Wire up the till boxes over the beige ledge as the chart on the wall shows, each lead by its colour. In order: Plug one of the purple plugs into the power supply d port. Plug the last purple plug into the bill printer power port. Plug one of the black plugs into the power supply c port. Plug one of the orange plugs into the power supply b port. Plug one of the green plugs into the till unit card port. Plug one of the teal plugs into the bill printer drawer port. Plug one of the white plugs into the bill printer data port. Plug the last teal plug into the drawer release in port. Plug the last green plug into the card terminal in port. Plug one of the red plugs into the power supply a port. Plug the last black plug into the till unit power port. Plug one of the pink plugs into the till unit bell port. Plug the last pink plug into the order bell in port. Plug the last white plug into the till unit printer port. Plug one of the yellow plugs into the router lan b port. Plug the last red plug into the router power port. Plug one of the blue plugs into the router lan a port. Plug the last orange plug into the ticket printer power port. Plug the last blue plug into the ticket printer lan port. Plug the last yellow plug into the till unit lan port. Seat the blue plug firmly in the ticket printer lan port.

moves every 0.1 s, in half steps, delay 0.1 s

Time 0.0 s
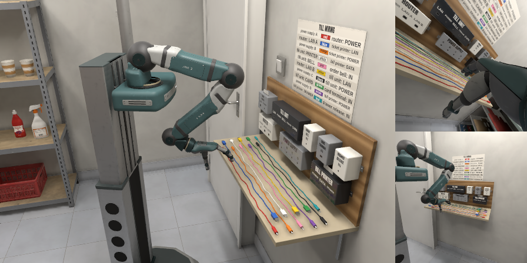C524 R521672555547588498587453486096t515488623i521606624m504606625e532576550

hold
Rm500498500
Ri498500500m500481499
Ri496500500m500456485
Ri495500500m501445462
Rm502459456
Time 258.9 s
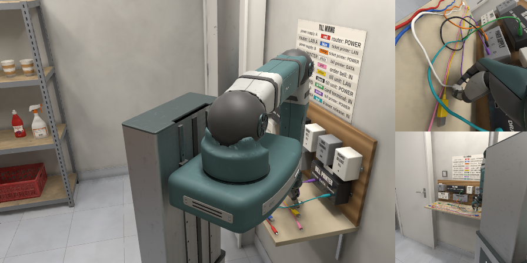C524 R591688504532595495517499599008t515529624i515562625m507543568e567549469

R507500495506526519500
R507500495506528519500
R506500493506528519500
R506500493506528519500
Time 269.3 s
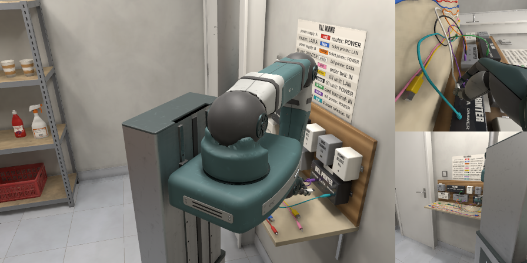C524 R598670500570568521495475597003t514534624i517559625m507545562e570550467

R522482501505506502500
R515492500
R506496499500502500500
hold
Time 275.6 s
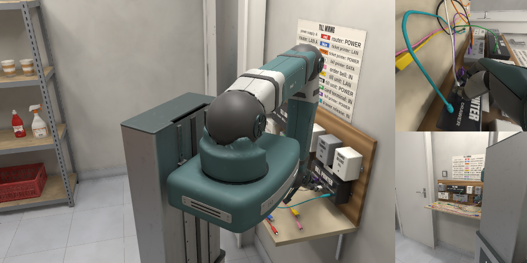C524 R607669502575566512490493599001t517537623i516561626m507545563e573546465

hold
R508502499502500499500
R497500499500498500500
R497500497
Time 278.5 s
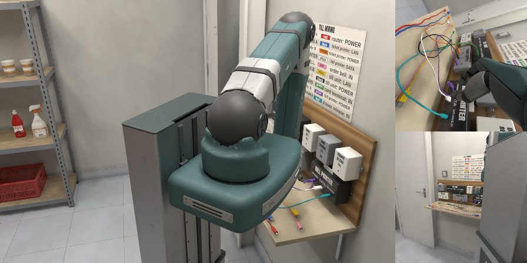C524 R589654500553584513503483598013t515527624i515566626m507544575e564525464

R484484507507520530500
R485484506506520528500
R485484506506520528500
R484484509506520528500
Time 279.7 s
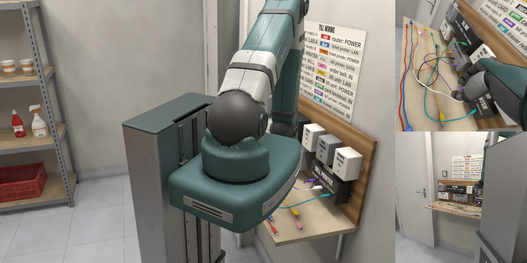C524 R577645504499599512557491581013t515527624i515566626m507544575e556509459

R485486505502522523500
R489492505502514514500
hold
R500500500
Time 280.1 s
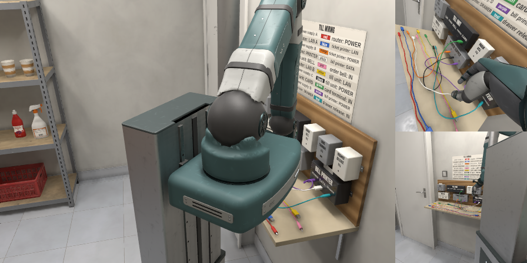C524 R574643506485598515570500571013t515527624i515566626m507544575e554506458

hold
R503498497500500500500t500501500i500497500
R513490485498504501500t501506499i501493498m500500499
R531482471498510501500t500501500i500498500m499500500
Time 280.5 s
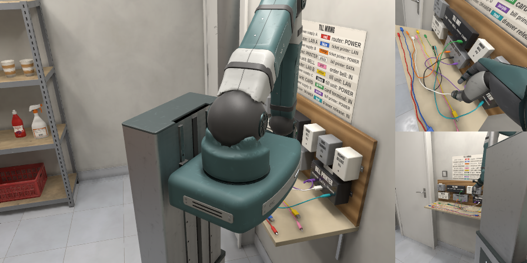C524 R574643506485598515570500571012t515528624i515566626m507544575e554506457

R549474452498514501500t500501500
R562466438496518502500
R570462432495520502500i500501500
R572460431495522502500
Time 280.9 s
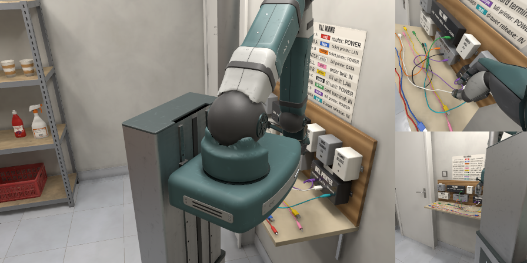C524 R583637497486598514577502564009t515530624i515563626m506544574e558501450

R573460428495522502500
R574462426495522502500
R567466420495522502500
R560470412495522502500
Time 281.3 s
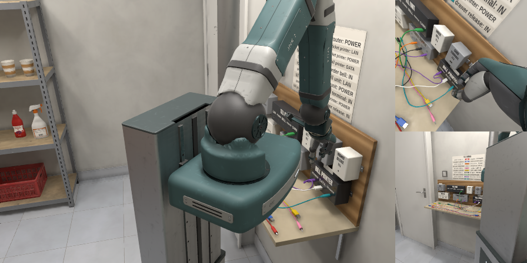C524 R600628480487598513588506548009t515530624i516564626m506544575e562492434

R550474406495522502500
R540480399495524502500
R526488392495524504500
R517494390495524504500
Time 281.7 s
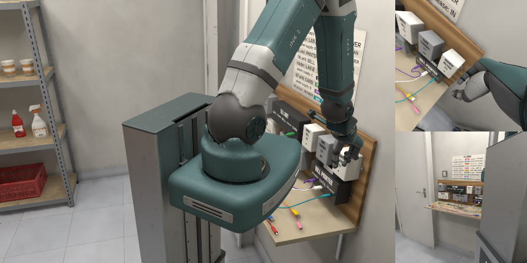C524 R609623463486598512594509534009t515530624i516564626m506544575e563488425

R510498389495524504500
R504500386495524504500
R504500386495526504500
R504502386496526506500
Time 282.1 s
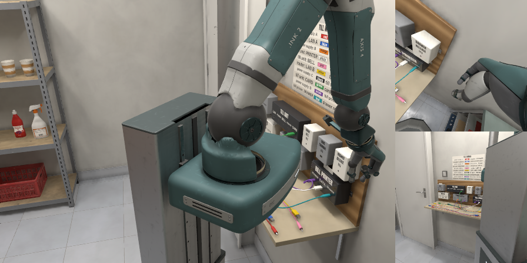C524 R611622440485598512598513516009t515530624i516564626m506544575e563485415

R504502385496528506500
R504502385496528506500
R504500385496530506500
R502500385496530506500
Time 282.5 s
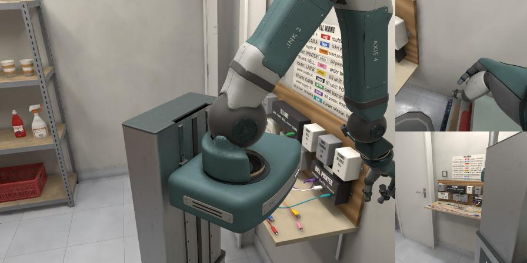C524 R612623417484598513598517495009t515530624i516564626m506544575e564483404

R499504384498530505500
R495510384498530505500
R485518388499530507500
R474530391499528507500
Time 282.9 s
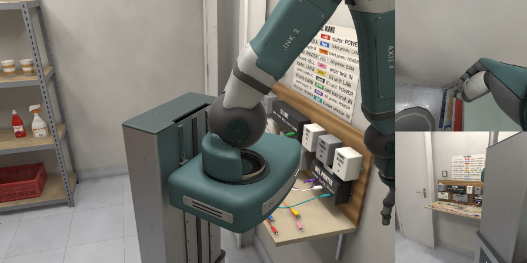C524 R611623394482597515594521473009t515530624i516564626m506544575e564483393

R459542402499526507500
R448550412498526505500
R442558423500526504500
R436564430501524506500
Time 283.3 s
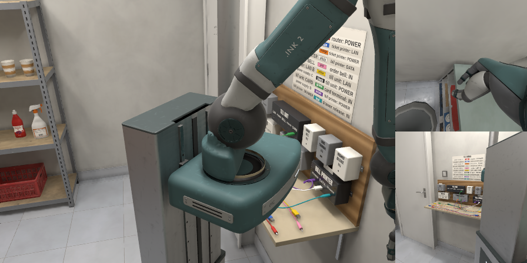C524 R604631375481596519585526454009t515530624i516564626m506544575e568488381

R433566433501524506500
R432566436500526504500
R434562440500526504500
R441556445502524504500
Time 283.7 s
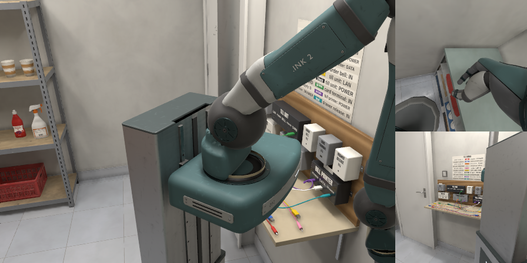C524 R591645362481595524574529439009t515530624i516564626m506544575e574499365

R463534466501514502500
R485512485
R496500495
R497500499500500500500
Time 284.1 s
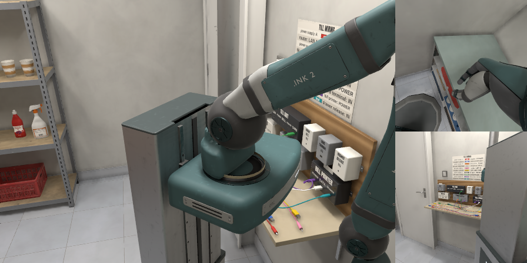C524 R583653354482595526566531431009t515530624i516564626m506544575e575506355

hold
Rt500496501i499506501
Rt499483502i498520502
Rt499469501i499531500
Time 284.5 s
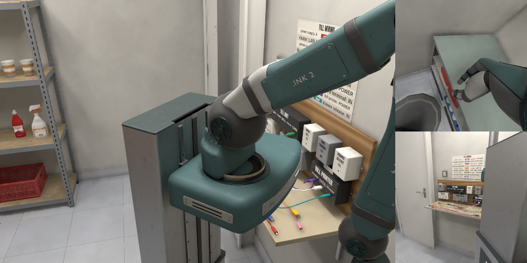C524 R583653354482595526566531431010t515529625i515565626m506544575e575506355

Rt500466498i500532497
Rt501474496i501523496
Rm501500500
hold
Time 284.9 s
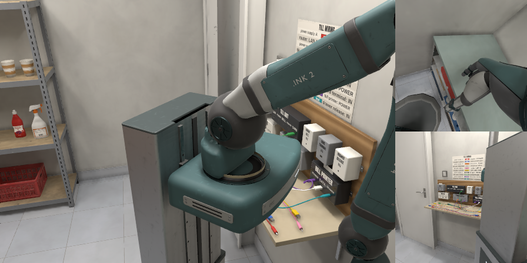C524 R583653354482595526566531431067t515492624i515603624m506544575e575506355

hold
Rt500499500
hold
B494500500
B480500500
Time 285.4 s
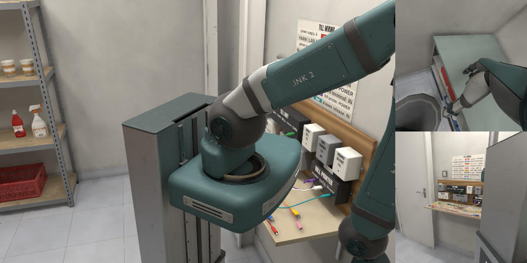C524 R583653354482595526566531431072t515488623i515605624m507544575e574506355

B465500500
B454500500
B451500500
B457500501
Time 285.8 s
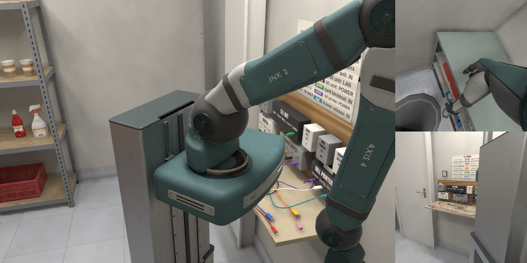C524 R572653362482595526566531431072t515488623i515605624m507544575e564506362

B471500501
B487500500
B498500493
B502500483
